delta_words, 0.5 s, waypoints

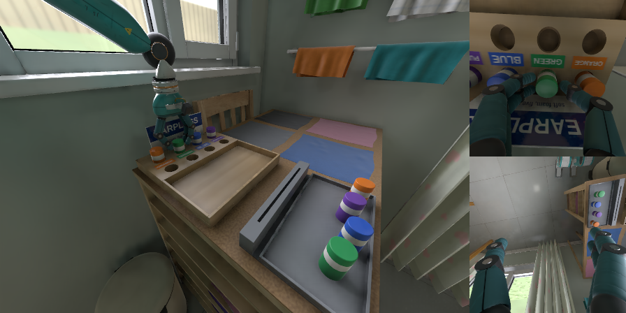R 418 -185 -60, 0 100 0, -70 0 72, 126, tips 0 -75 146, 12 74 147, -12 74 147. L -177 217 439, 0 100 1, -64 1 -77, 38, tips 0 28 146, 12 -27 147, -12 -28 147. Base. Head 46 31. Camera 280, 0 52 85, 100 0 0

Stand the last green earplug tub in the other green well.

R right 0 tipaway 0 L right 2 up 30 near 1 open 4t500502500i500498500m500498500 B500500500
